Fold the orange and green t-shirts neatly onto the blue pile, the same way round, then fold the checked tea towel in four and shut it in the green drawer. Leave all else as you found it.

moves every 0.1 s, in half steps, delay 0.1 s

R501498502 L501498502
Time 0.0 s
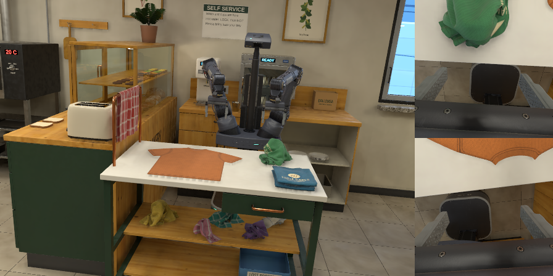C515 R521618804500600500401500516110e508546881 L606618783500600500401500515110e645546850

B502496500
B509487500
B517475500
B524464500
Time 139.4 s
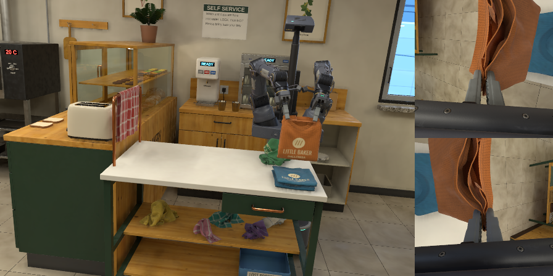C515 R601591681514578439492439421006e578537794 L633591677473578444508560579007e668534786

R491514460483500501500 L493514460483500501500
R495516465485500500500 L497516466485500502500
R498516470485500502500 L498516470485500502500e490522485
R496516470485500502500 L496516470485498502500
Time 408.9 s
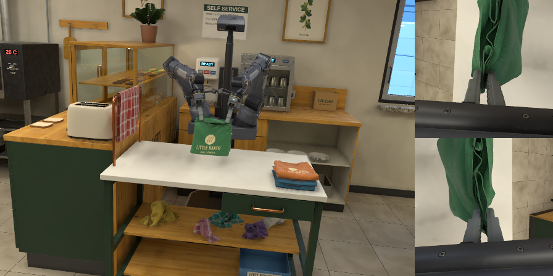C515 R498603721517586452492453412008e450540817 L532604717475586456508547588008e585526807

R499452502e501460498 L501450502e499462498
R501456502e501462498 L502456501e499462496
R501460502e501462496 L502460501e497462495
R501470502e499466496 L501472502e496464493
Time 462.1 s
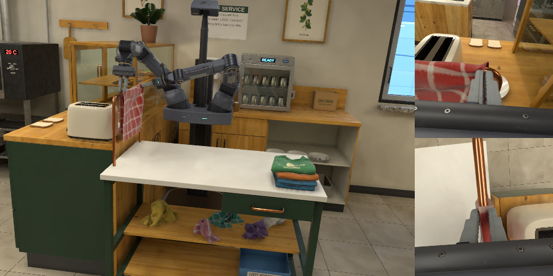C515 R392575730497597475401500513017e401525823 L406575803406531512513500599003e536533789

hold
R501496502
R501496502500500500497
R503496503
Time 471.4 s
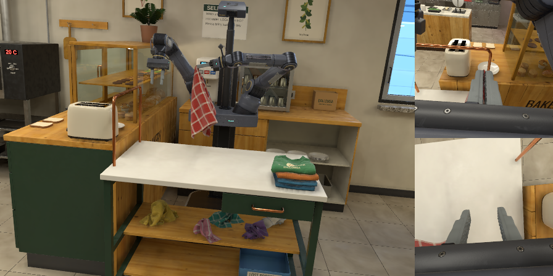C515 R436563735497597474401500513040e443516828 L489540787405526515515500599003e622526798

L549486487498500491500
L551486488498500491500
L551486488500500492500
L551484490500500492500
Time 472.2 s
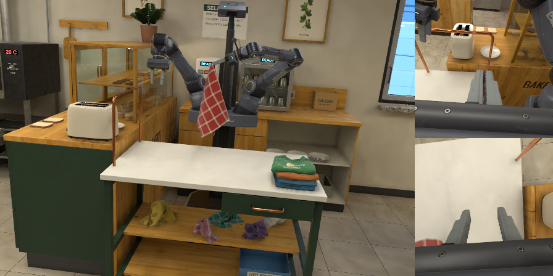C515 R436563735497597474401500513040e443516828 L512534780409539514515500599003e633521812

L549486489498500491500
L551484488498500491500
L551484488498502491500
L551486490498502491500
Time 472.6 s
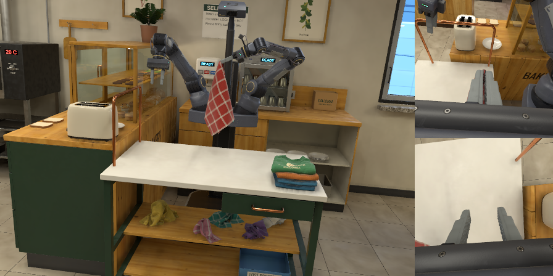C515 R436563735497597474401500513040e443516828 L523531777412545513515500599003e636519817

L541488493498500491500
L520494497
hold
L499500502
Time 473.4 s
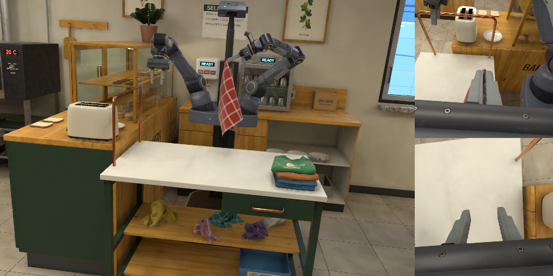C515 R436563735497597474401500513040e443516828 L531529775414550513515500599003e636518820

hold
hold
hold
hold
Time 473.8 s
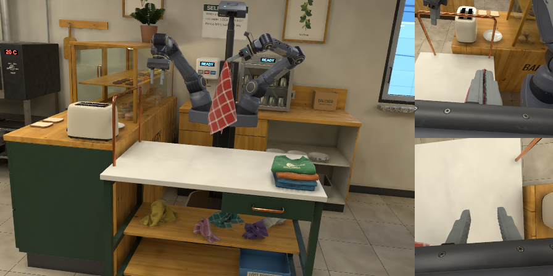C515 R436563735497597474401500513040e443516828 L531529775414550513515500599003e636518820

hold
hold
hold
hold
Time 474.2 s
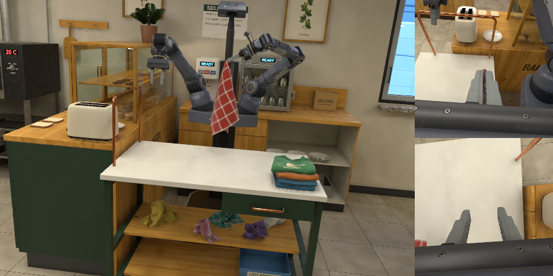C515 R436563735497597474401500513040e443516828 L531529775414550513515500599003e636518820

hold
hold
hold
hold
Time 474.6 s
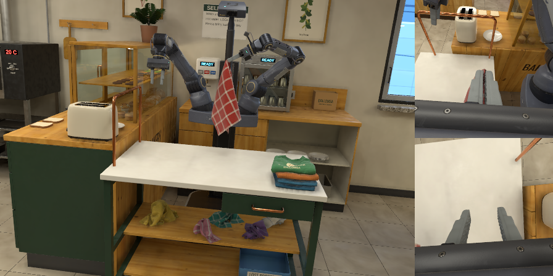C515 R436563735497597474401500513040e443516828 L531529775414550513515500599003e636518820

hold
hold
hold
hold
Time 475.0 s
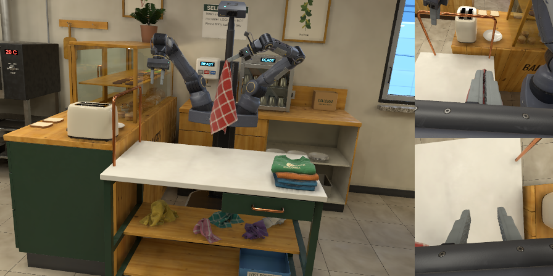C515 R436563735497597474401500513040e443516828 L531529775414550513515500599003e636518820

hold
hold
hold
hold
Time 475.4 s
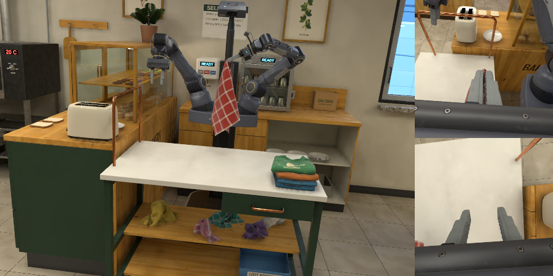C515 R436563735497597474401500513040e443516828 L531529775414550513515500599003e636518820

hold
hold
hold
hold
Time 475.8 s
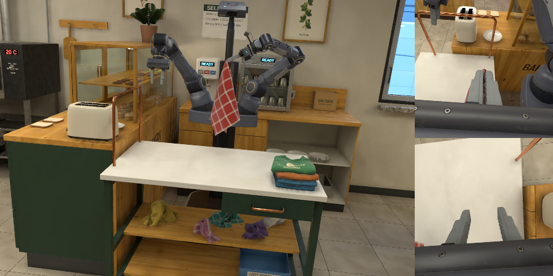C515 R436563735497597474401500513040e443516828 L531529775414550513515500599003e636518820

hold
hold
hold
hold
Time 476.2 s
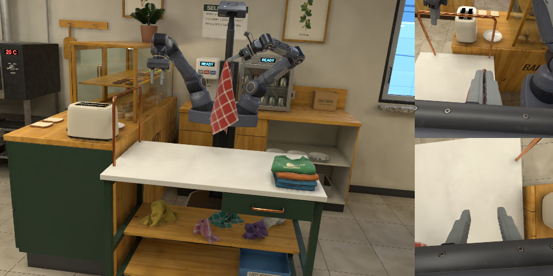C515 R436563735497597474401500513040e443516828 L531529775414550513515500599003e636518820

hold
hold
hold
hold
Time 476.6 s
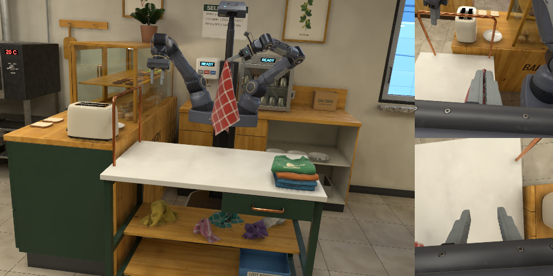C515 R436563735497597474401500513040e443516828 L531529775414550513515500599003e636518820

hold
hold
hold
hold
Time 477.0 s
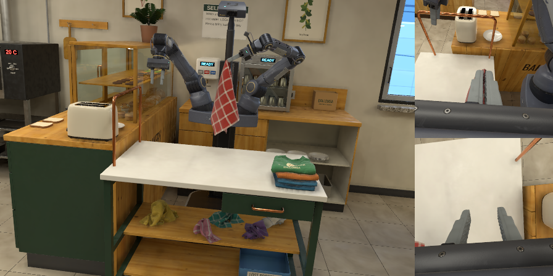C515 R436563735497597474401500513040e443516828 L531529775414550513515500599003e636518820

hold
hold
hold
hold
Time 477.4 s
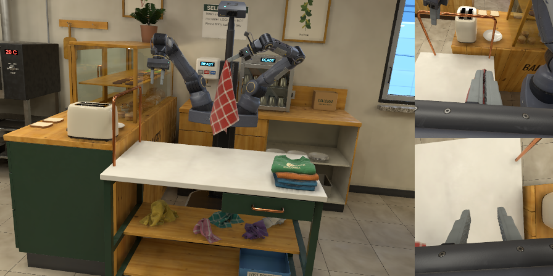C515 R436563735497597474401500513040e443516828 L531529775414550513515500599003e636518820

hold
R513508506509508496500 L501500504499508498500
R524518509519514493503 L503504505499514496500
R529524508521516493500 L503506503497516495500
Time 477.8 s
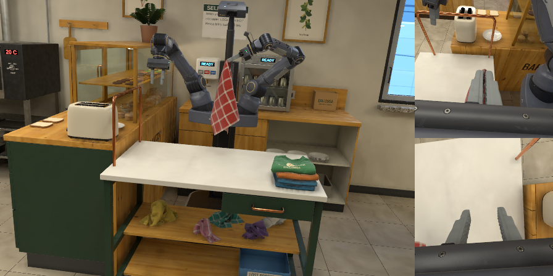C515 R437564735497597477401501516040e444517826 L531529775415551515517500598003e636518819

R526524510521516493500 L505506506498516493500
R528522512521516492500 L504504507498516493500
R528522512523516492505 L505504506498516493500
R528524510523518492500 L505506506497516495500
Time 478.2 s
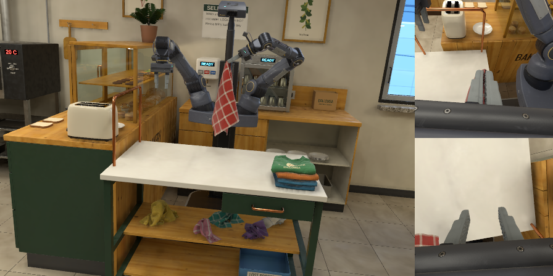C515 R444570737502600495404504529045e448522817 L532531776421555525531501595003e633521812

R530524511521518492500 L505506506497516495500
R528522512521516493500 L505504506498516493500
R528522512523516494503 L503504505498516493500
R528524510523516492500 L502506507498518493500
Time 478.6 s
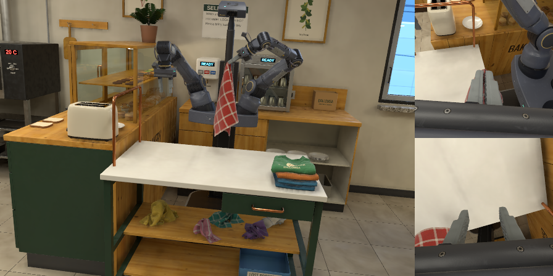C515 R449575739507599509409503541045e450526811 L533532776426559533541501591003e631522808

R526524510521516492500 L505506506498518493500
R528522512521516492500 L505504506497516495500
R530522513521516492500 L504504507497516495500
R531524515520516487500e514528479 L502506507495516494500
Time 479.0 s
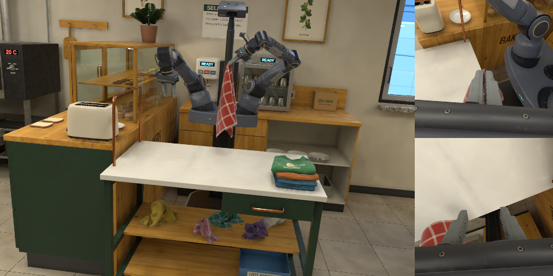C515 R455580740516596524415501552048e453533804 L533534777434563541552500585003e627523803

R532524520517516484500e503514490 L501508504495516494500
R533524522516516482500e492512498 L500506506495518496500
R533524522516516482500 L500506506495518496500
R534524520516516482500 L500508506495516496500
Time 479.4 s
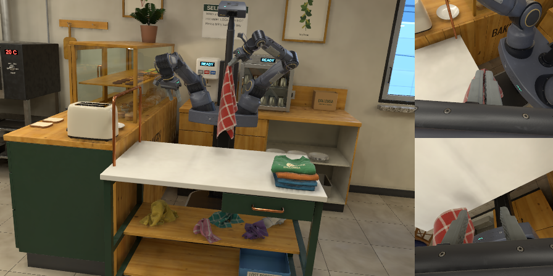C515 R462585743530589534422502562048e454537802 L534536777442566547563501578003e623525799

R534524520516516482500 L500508506497516497500
R534524520516518482500 L503508505497518497500
R536524521516518482500 L501506504495518494500
R535524523516516482500 L501506504495516494500
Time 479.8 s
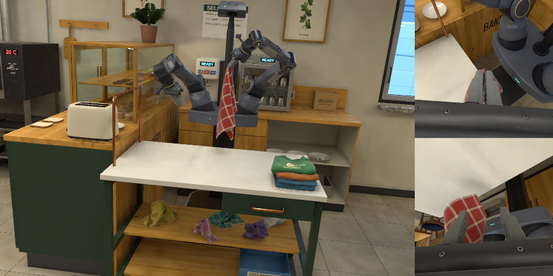C515 R471592748548578540432505574048e448540803 L534538778451570552574501568003e617526794

R533522522516516482500 L500508506495516496500
R534522520516516482500 L502508507495516496500
R534524520516516482500 L503506505497516497500
R534524520516516482500 L500506506497518497500
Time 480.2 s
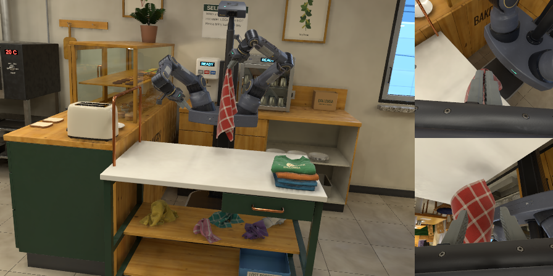C515 R479597752564565542443504582048e443543804 L534540779460573555582501558003e613527792

R534524520515516484500 L501508504495518496500
R534524520516516482500 L500508506495518496500
R532522518515516484500 L502506507497516497500
R519514512509510490500 L501504504497508497500
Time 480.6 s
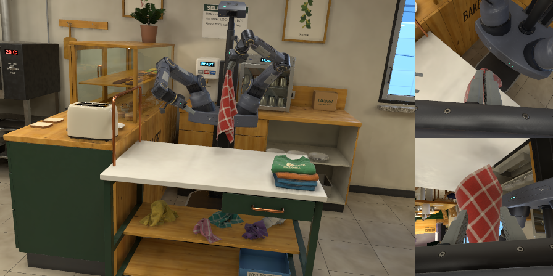C515 R486603755577550540453501588048e439546806 L534541780469576558589500546003e609528790

L501500502
hold
hold
hold
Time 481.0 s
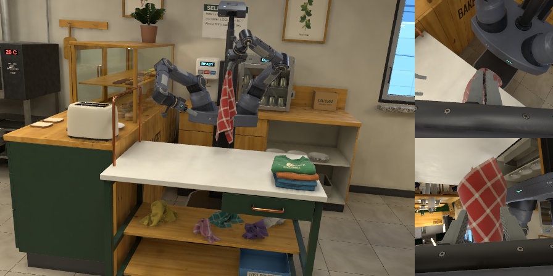C515 R488604756579547539456500590048e438546806 L534542780472577557590500544003e608528790

hold
hold
R499500502
hold
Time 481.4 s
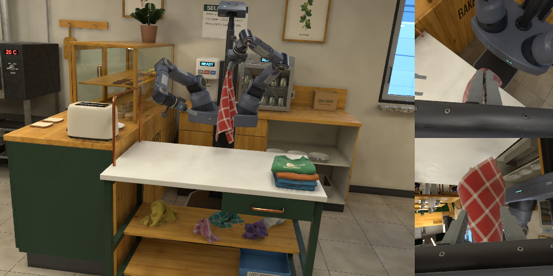C515 R487604756579547539456500590048e438546806 L534542780471577557590500545003e608528790

hold
hold
hold
hold
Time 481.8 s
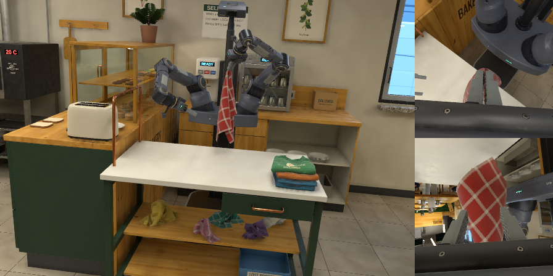C515 R487604756579547539456500590048e438547806 L534542780471577557590500545003e608528790

hold
hold
hold
hold
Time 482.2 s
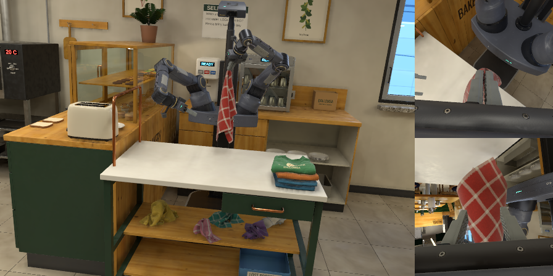C515 R487604756579547539456500590048e438547806 L534542780471577557590500545003e608528790

hold
hold
hold
hold
